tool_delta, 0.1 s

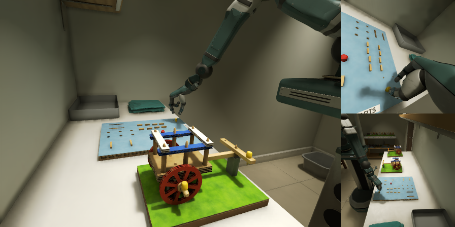R 40 245 808, 0 100 0, -89 0 45, 9, tips 15 30 124, 16 64 126, 6 43 74. Base. Camera 326, 1 30 95, 100 -5 0

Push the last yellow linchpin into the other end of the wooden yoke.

R497500506500500500501t500500500i500500500m500500500 B500500500
